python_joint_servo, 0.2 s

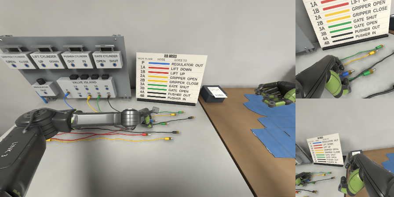R joints 122 102 -102 98 -55 62 -159, 408 -436 1081, 15 77 -62, 98 -18 1, 15, tips 17 26 106, 17 69 108, 6 43 74, -10 40 66, -22 39 59. L joints 76 28 -94 111 -146 64 -74, 480 -30 850, 2 -42 -91, -100 -4 0, 15, tips 17 -26 106, 17 -68 107, 6 -43 74, -10 -40 66, -21 -39 59. Torso joints 365. Base. Camera 106 -4 1343, 76 -1 -65, -2 -100 0
right.servo_j([2.125, 1.788, -1.781, 1.713, -0.965, 1.087, -2.773])
right.gripper.move(0.015)
right.move_thumb(0.017, 0.026, 0.106)
right.move_index(0.017, 0.069, 0.108)
right.move_middle(0.006, 0.043, 0.074)
right.move_ring(-0.010, 0.040, 0.066)
right.move_little(-0.022, 0.039, 0.059)
left.servo_j([1.332, 0.491, -1.644, 1.936, -2.542, 1.110, -1.283])
left.gripper.move(0.015)
left.move_thumb(0.017, -0.026, 0.106)
left.move_index(0.017, -0.068, 0.107)
left.move_middle(0.006, -0.043, 0.074)
left.move_ring(-0.010, -0.040, 0.066)
left.move_little(-0.021, -0.039, 0.059)
torso.move(0.365)
base.move(0.000, 0.000, 0.000)

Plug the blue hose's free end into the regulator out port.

right.servo_j([2.125, 1.787, -1.781, 1.712, -0.964, 1.086, -2.773])
right.gripper.move(0.016)
right.move_middle(0.006, 0.044, 0.074)
right.move_little(-0.021, 0.039, 0.059)
left.servo_j([1.322, 0.491, -1.644, 1.935, -2.555, 1.107, -1.270])
left.gripper.move(0.008)
left.move_thumb(0.017, -0.031, 0.106)
left.move_index(0.017, -0.063, 0.107)
